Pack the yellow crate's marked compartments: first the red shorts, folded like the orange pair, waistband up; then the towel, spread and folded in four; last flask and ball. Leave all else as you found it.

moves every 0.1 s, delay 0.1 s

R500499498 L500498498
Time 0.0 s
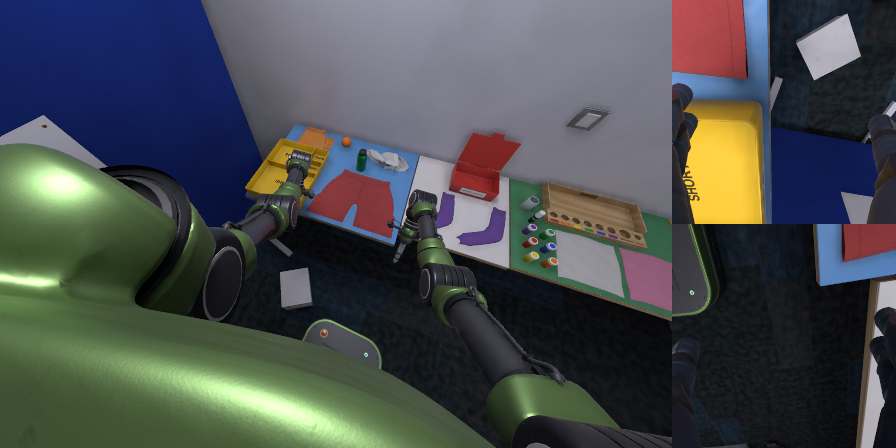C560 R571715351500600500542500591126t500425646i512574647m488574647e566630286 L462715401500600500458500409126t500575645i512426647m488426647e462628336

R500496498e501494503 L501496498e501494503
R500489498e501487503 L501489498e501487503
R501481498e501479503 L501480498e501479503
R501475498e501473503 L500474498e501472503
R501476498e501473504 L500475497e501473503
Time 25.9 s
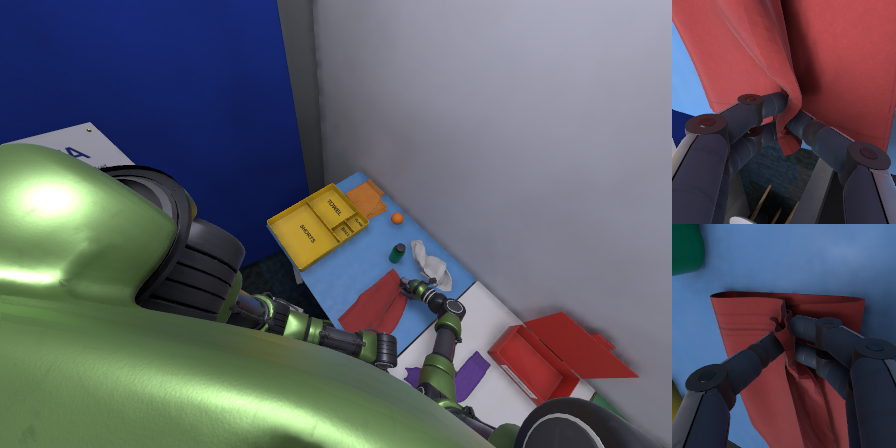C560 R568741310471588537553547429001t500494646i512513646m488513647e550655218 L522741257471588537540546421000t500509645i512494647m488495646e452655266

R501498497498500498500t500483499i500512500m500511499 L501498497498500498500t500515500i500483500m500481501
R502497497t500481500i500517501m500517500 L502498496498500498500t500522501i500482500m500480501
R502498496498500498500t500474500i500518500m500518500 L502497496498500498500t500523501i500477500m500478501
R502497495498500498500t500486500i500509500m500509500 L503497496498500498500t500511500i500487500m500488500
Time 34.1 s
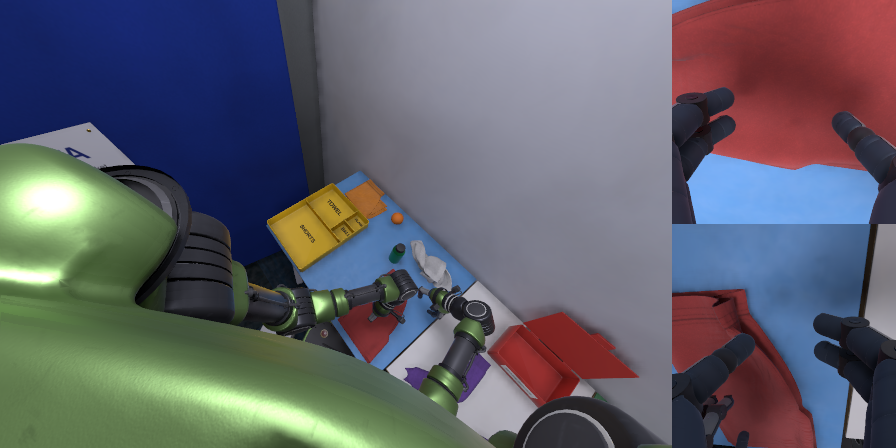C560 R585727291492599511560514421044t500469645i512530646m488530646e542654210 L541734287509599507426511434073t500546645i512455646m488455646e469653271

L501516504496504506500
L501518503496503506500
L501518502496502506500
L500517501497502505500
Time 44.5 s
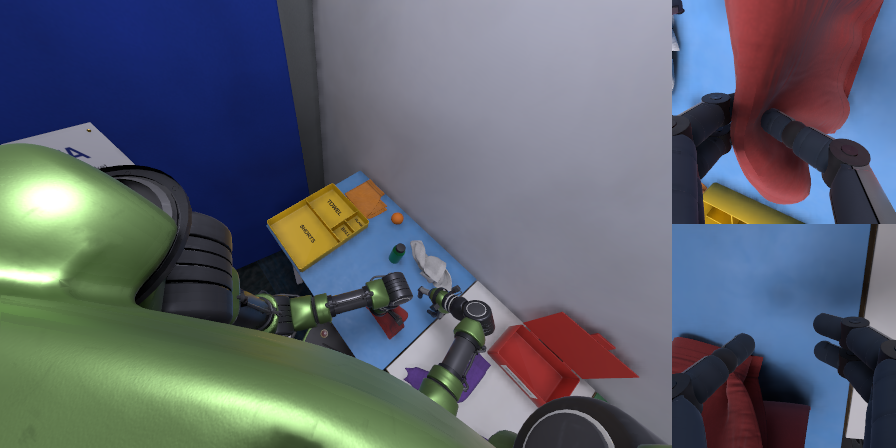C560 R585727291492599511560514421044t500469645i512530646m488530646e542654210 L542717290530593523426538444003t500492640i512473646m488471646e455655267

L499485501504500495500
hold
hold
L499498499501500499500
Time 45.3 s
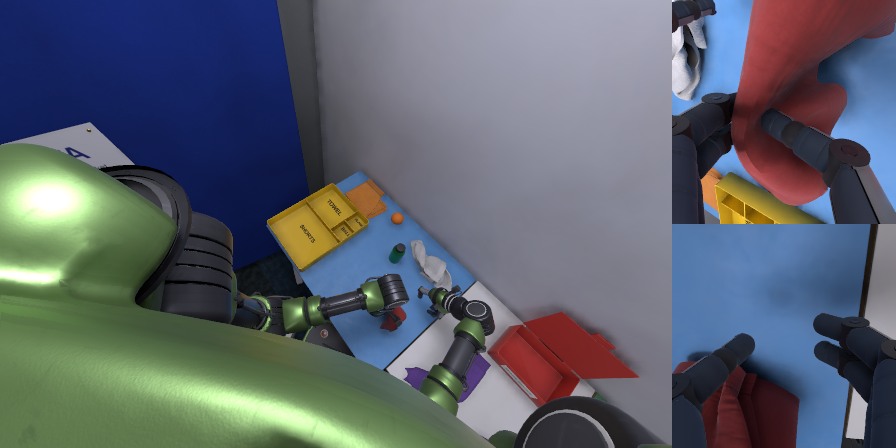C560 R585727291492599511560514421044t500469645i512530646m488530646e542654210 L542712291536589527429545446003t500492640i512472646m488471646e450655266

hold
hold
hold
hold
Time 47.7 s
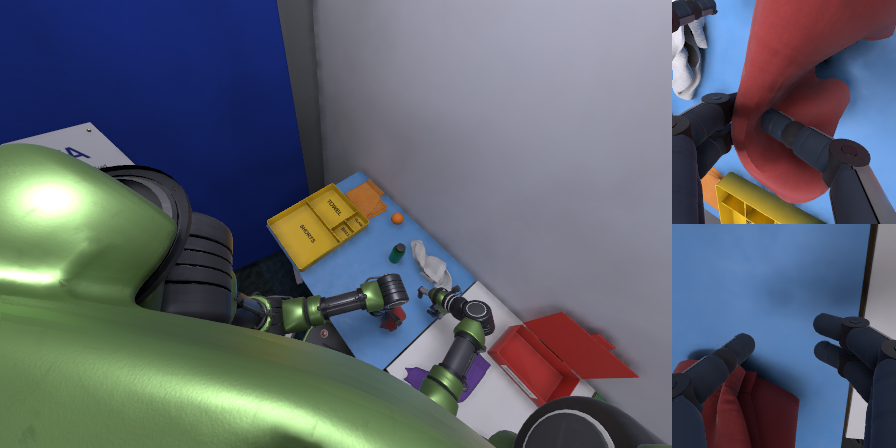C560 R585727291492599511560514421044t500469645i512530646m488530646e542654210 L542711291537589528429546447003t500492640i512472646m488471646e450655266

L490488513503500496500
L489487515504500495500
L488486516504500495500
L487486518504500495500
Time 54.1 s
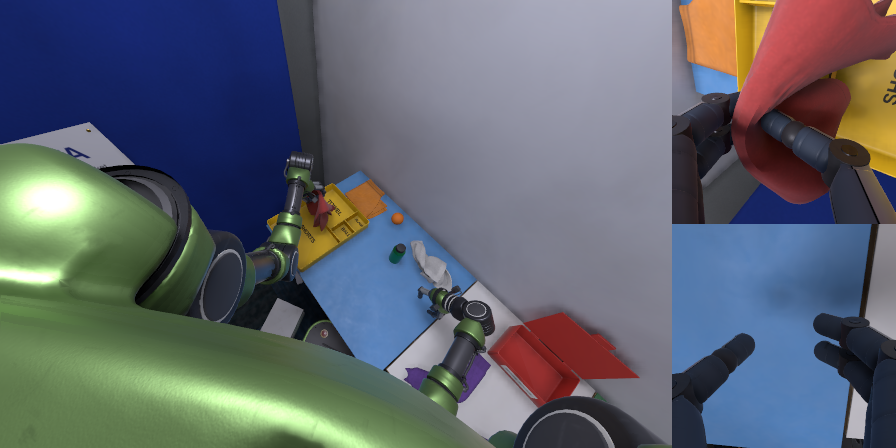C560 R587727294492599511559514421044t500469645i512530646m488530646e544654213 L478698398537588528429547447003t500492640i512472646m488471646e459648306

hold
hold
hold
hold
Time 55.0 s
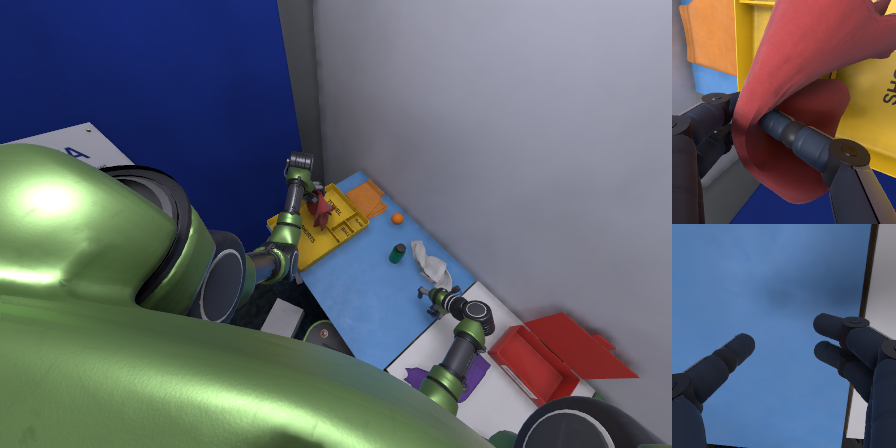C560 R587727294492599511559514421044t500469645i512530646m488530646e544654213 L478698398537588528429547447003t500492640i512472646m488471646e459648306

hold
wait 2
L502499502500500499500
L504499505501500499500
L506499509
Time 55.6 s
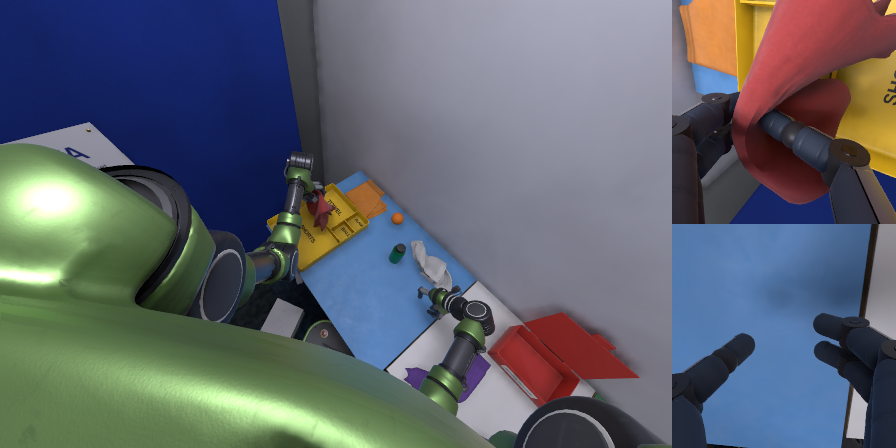C560 R587727294492599511559514421044t500469645i512530646m488530646e544654213 L478698399538588528429547447003t500492640i512472646m488471646e459648307

L507499510501500498500
L508499512501500498500
L508499512502500498500
L508500513502500498500
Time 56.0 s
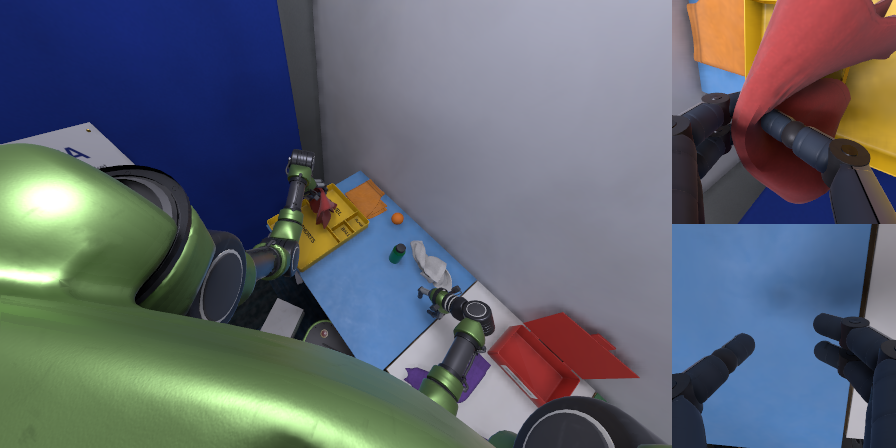C560 R587727294492599511559514421044t500469645i512530646m488530646e544654213 L480698402539587529430549448003t500492640i512472646m488471646e459647309

L508501512502500498500
L508501512502500498500
L508501512502500498500
L508502510502500498500
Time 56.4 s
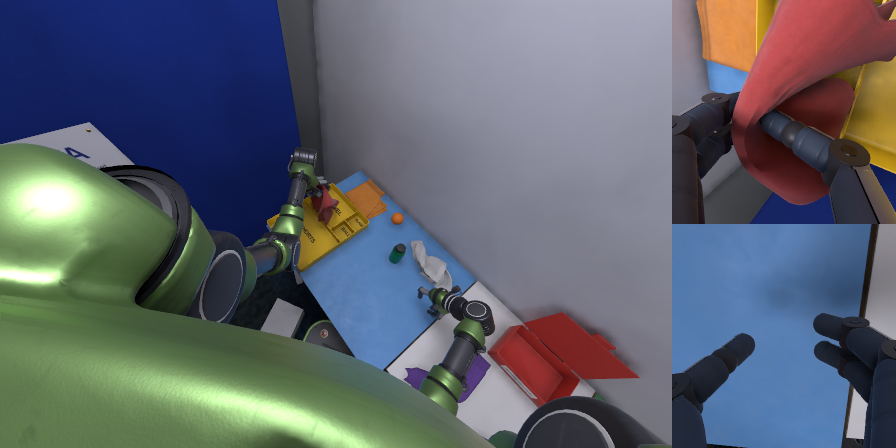C560 R587727293492599511559514421044t500469645i512530646m488530646e544654213 L483698407541586531431551449003t500492640i512472646m488471646e460645313

L508502510502500497500
L507503508
L507505506502500498500
L507509504502500498500
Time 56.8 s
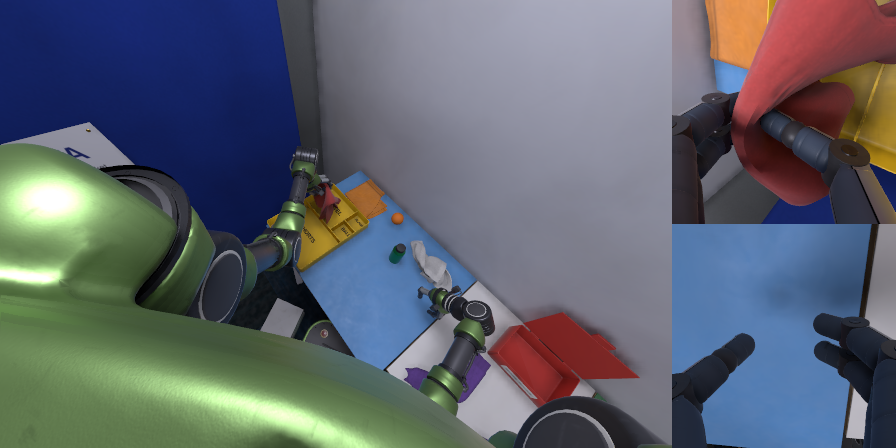C560 R587727293492599511559514421044t500469645i512530646m488530646e544654212 L485700410543584532432554449003t500492640i512472646m488471646e461643315

L506513504502500498500
L505518503502500498500
L504521503
L503522501501500498500
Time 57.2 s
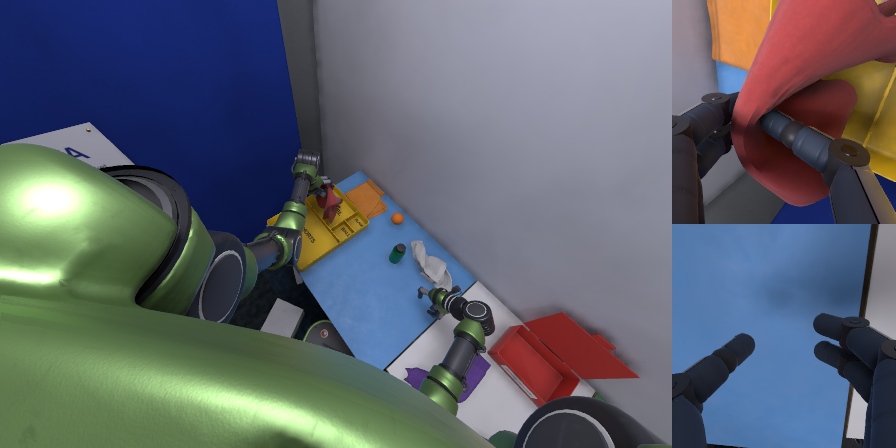C560 R587727293492599511559514421044t500469645i512530646m488530646e544654212 L487704412545583533433556451003t500492640i512472646m488471646e461643316

L501521500502500498500
L497519497502500498500
L494518494502500497500
L489517490502500497500
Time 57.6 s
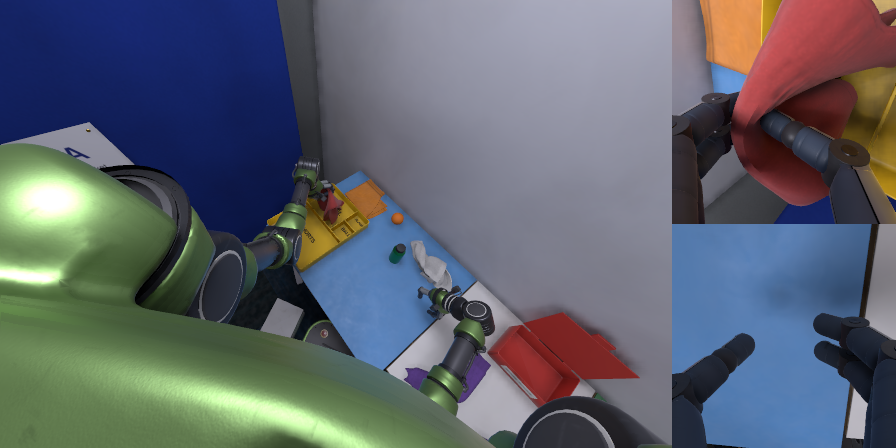C560 R587727293492599511559514421044t500469645i512530646m488530646e544654212 L488711412546582535434558451003t500492640i512472646m488471646e461643316

L486516488502500497500
L484515487502500498500
L484514487502500498500
L484512487502500498500
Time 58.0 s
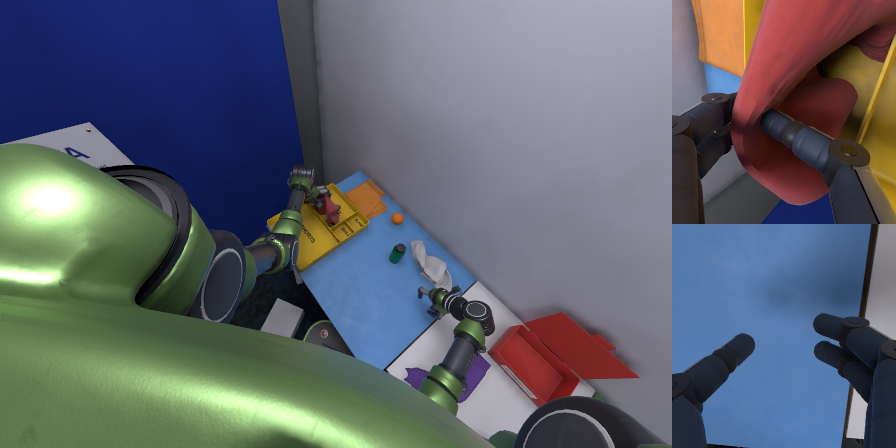C560 R587727293492599511559514421044t500469645i512530646m488530646e544654212 L484716409549579536436561453003t500492640i512472646m488471646e459645313

L483511486502500498500
L482509486502500498500
L482509485502500498500
L482508485502500498500
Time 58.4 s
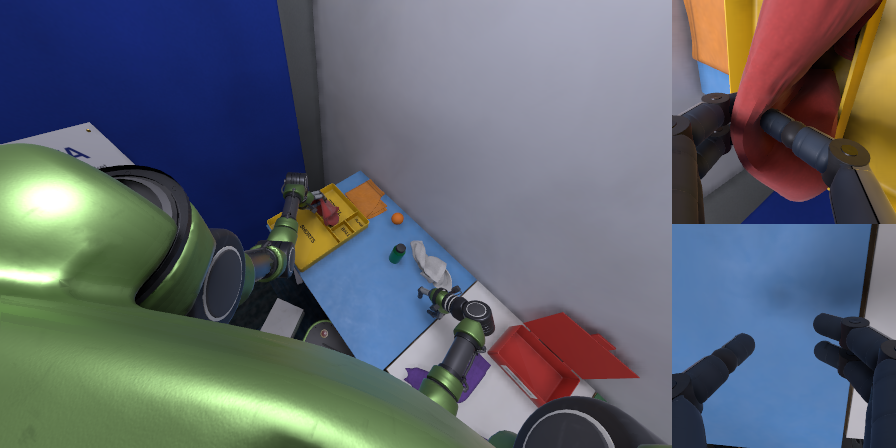C560 R587727293492599511559514421044t500469645i512530646m488530646e544654213 L478720405551578538438563454003t500492640i512472646m488471646e456647308

L482508485
L482507485501500498500
L482508485501500498500
L482508486502499498500
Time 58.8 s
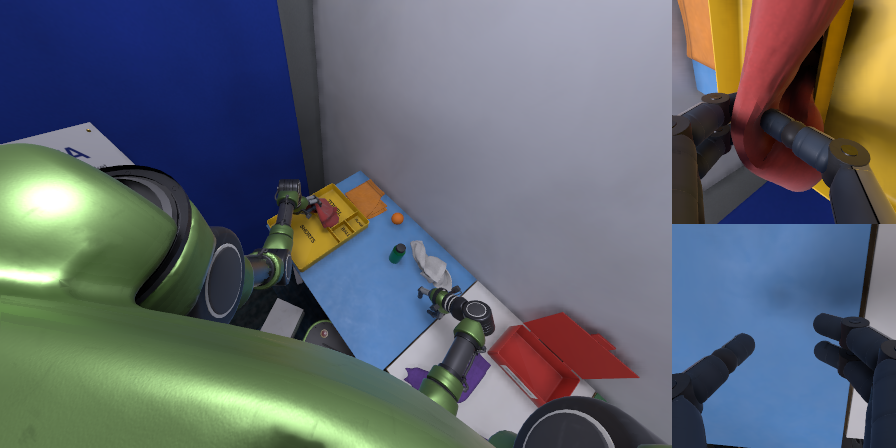C560 R587727294492599511559514421044t500469645i512530646m488530646e544654213 L473723401552576539439565455003t500492640i512472646m488471646e454649303

L482508486502500498500
L482507486502500498500
L484507487
L488505490
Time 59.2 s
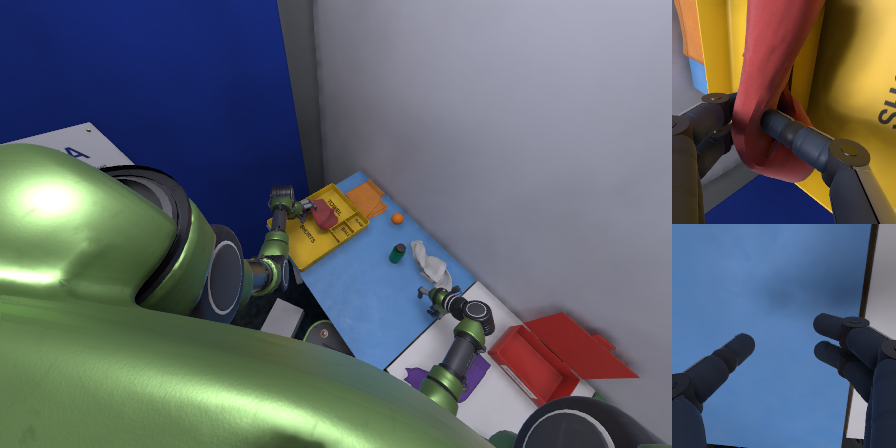C560 R587727294492599511559514421044t500469645i512530646m488530646e544654213 L467726397554574540440567456003t500492640i512472646m488471646e453651299

hold
hold
hold
hold
hold
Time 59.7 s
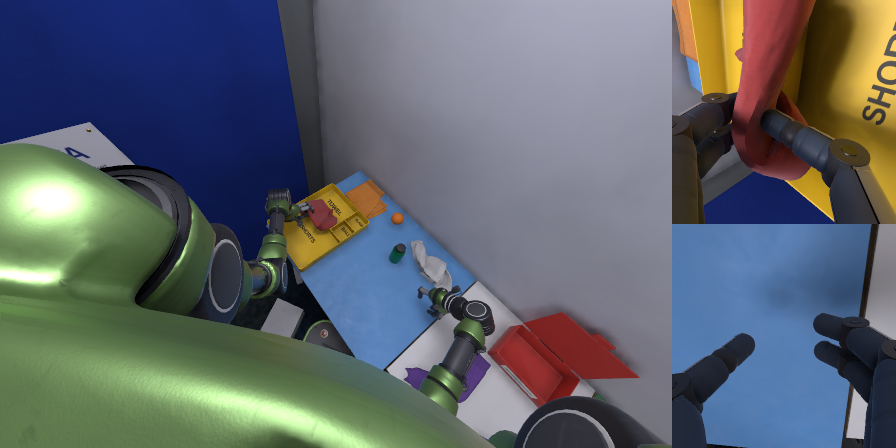C560 R587727294492599511559514421044t500469645i512530646m488530646e544654213 L465727395554574540441568456003t500492640i512472646m488471646e452652297

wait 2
L495501495501500499500
L490504491
L486506488501500498500
L485507488
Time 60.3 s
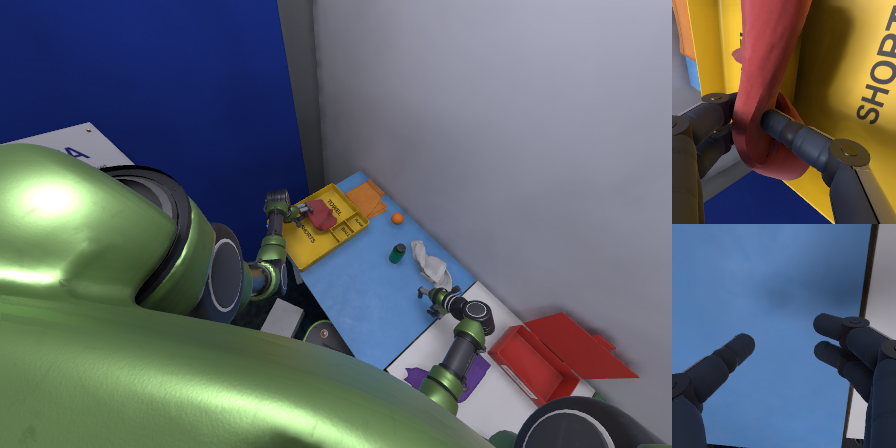C560 R587727294492599511559514421044t500469645i512530646m488530646e544654213 L463728394555573541441568457003t500492640i512472646m488471646e451652296

L484507488501500498500
L485507488501500499500
L485507488
L487506488
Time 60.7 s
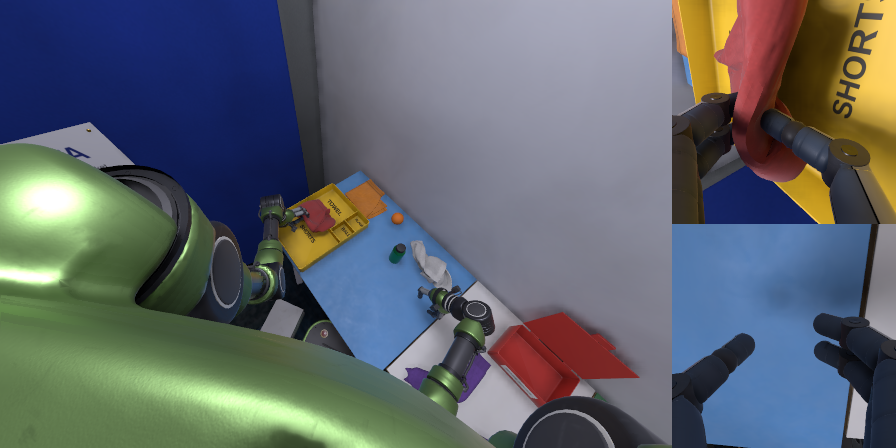C560 R587727294492599511559514421044t500469645i512530646m488530646e544654213 L459730390556572541442570457003t500492640i512472646m488471646e450652293

L487506489
L487506489
L488506490
L488506490501500499500
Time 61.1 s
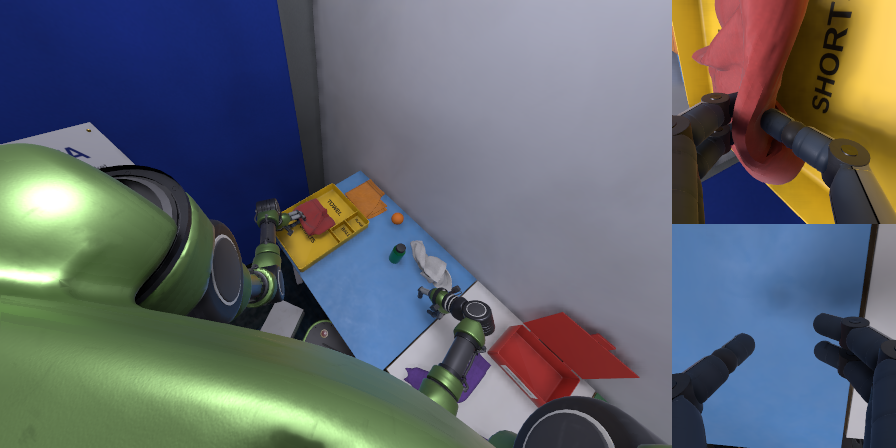C560 R587727294492599511559514421044t500469645i512530646m488530646e544654213 L455732387556572542442570457003t500492640i512472646m488471646e450653291

L489505491
L489505491
L490504492
L491504492
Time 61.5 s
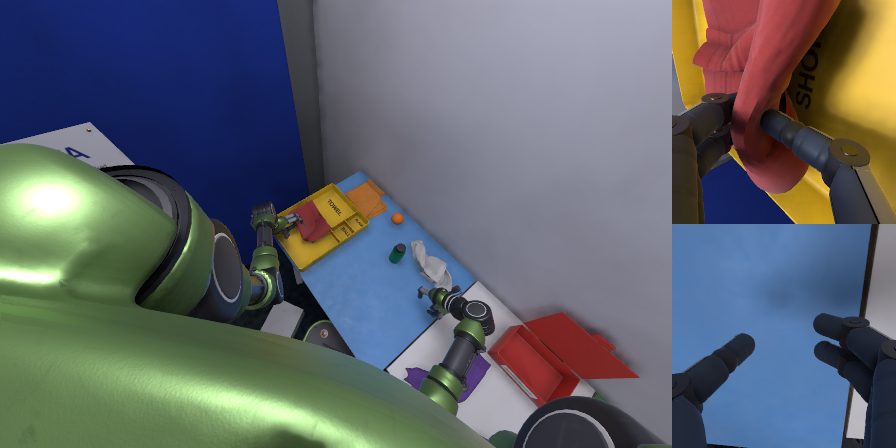C560 R587727294492599511559514421044t500469645i512530646m488530646e544654213 L451734385557571542443571458003t500492640i512472646m488471646e449653290

L492504493
L493503494
L495502495
hold
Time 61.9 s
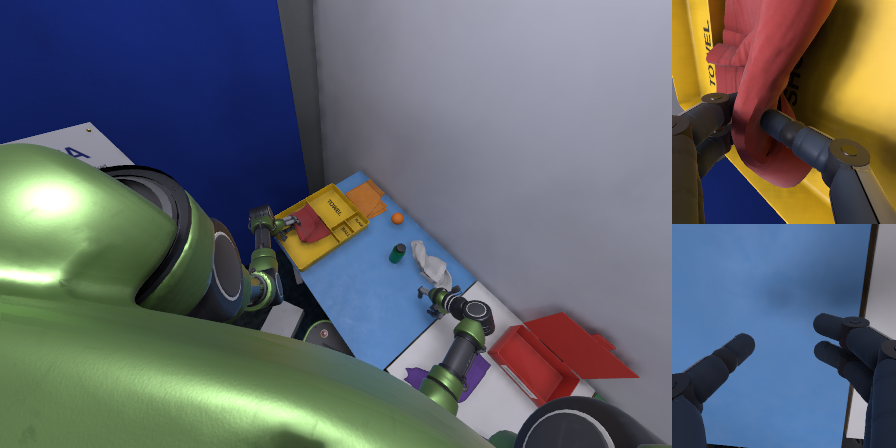C560 R587727294492599511559514421044t500469645i512530646m488530646e544654213 L449736383557571542443571458003t500492640i512472646m488471646e449653289

hold
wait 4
R496499499500498500500
R493499500500496500500
R489499501500494500500
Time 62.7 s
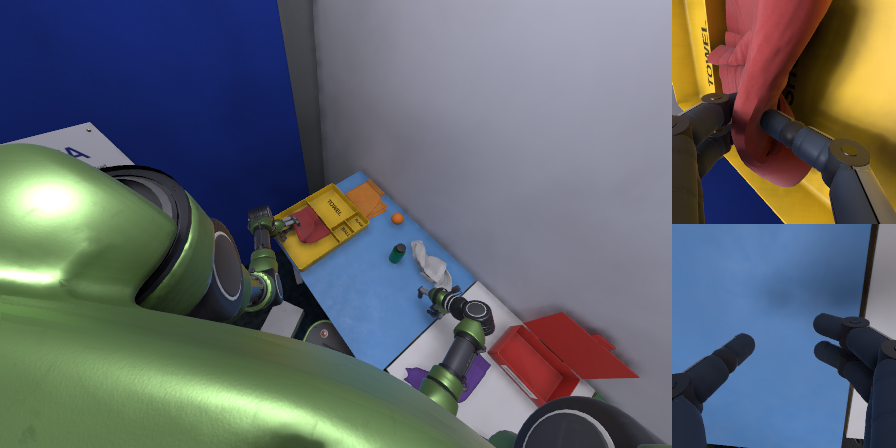C560 R587727294492599511560514421044t500469645i512530646m488530646e544654213 L448736382557571542443571458003t500492640i512472646m488471646e449654288

R488499501500493500500
R487499501500492501500
R487499501500492500500
R487499501500491500500
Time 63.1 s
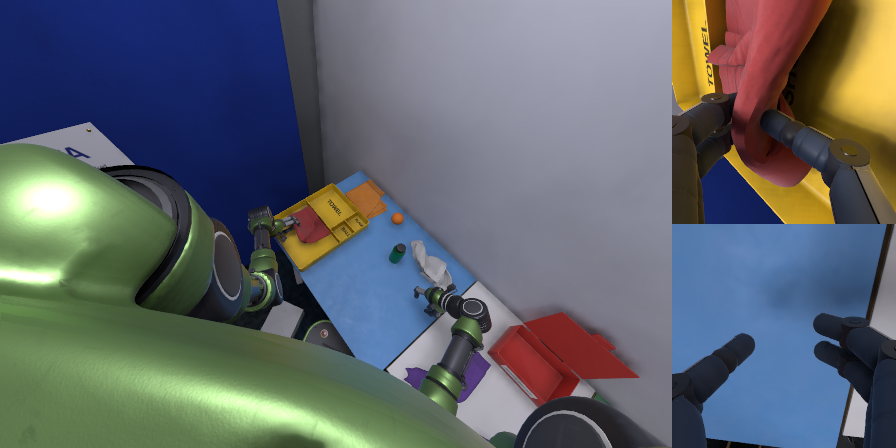C560 R583727294491599510565513425044t500469645i512530646m488530646e544654212 L448736382557571542443571458003t500492640i512472646m488471646e449654288

R486499501500491500500
R486498501500490500500
R486498502500489499500
R486498502500489499500
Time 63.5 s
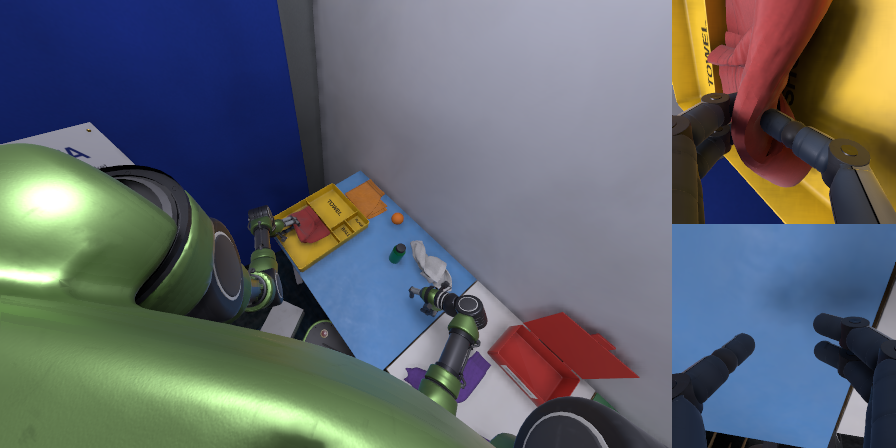C560 R579727295490599509572513432044t500469645i512530646m488530646e545654212 L448736382557571542443571458003t500492640i512472646m488471646e449654288

R486499501500488498500
R486499501500488498500
R485499501500488498500
R486499502501487498500
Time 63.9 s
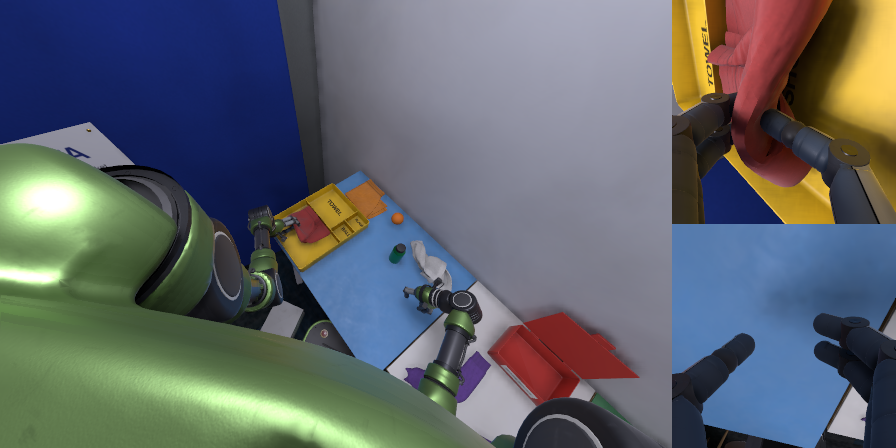C560 R575726296491599507580511442044t500469645i512530646m488530646e546654211 L448736382557571542443571458003t500492640i512472646m488471646e449654288

R486499503501487498500
R487499503501486497500
R486499503501486496500
R487499503502486496500
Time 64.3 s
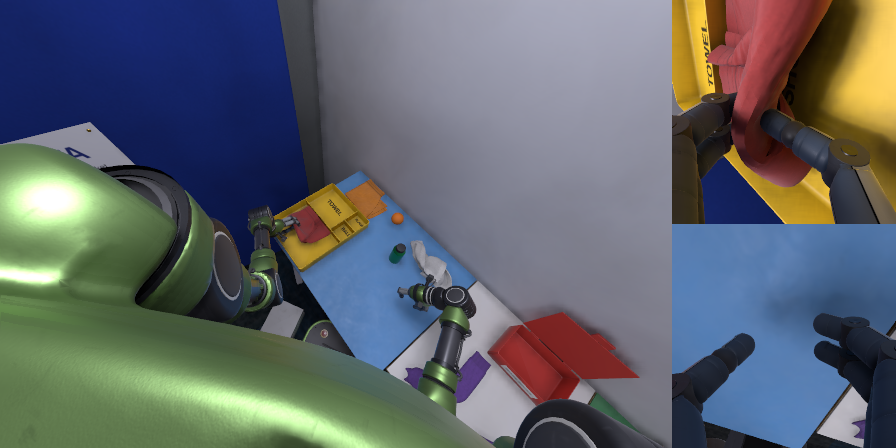C560 R570726297493599507588510453044t500469645i512530646m488530646e547655211 L448736382557571542443571458003t500492640i512472646m488471646e449654288

R487499503502485496500
R487499504503485496500
R488499505503484495500
R488499506503484495500
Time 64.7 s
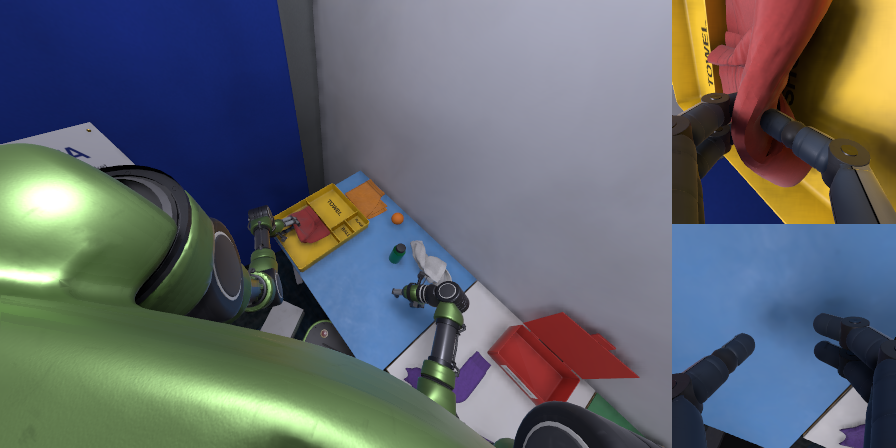C560 R566726298496600508595506468044t500469645i512530646m488530646e549655211 L448736382557571542443571458003t500492640i512472646m488471646e449654288

R488499506503484494500
R488499506504483494500
R488499507504483494500
R488499508504482494500
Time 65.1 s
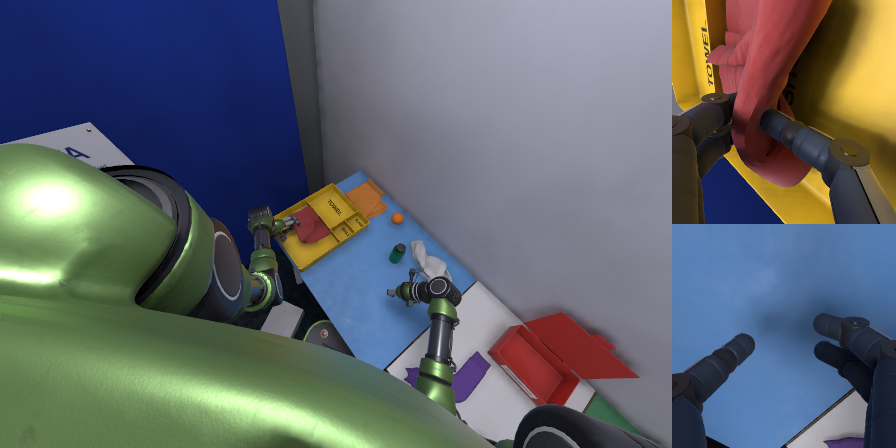C560 R563726300501599511599501485044t500469645i512530646m488530646e550655212 L448736382557571542443571458003t500492640i512472646m488471646e449654288

R488498509505482494500
R488498509505482493500
R488498509505482493500
R487498510506482493500
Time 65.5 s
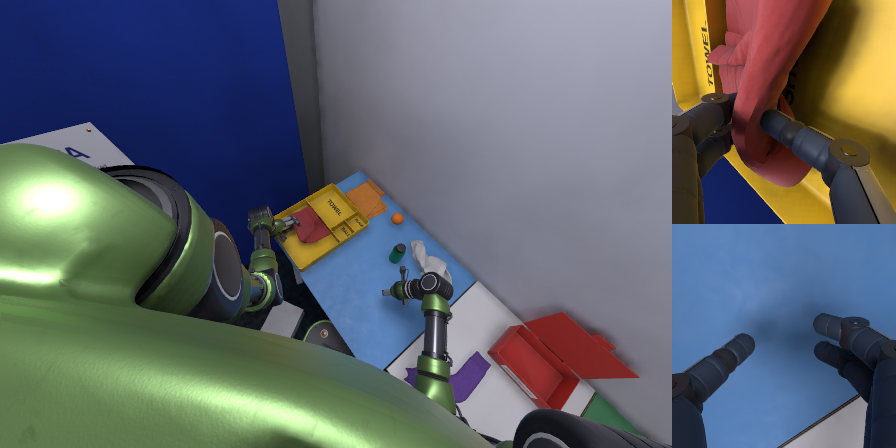C560 R559726303505599516600494505044t500469645i512530646m488530646e552655213 L448736382557571542443571458003t500492640i512472646m488471646e449654288

R486497511506481493500
R486497512506481493500
R486496512506480493500
R485496513506480493500
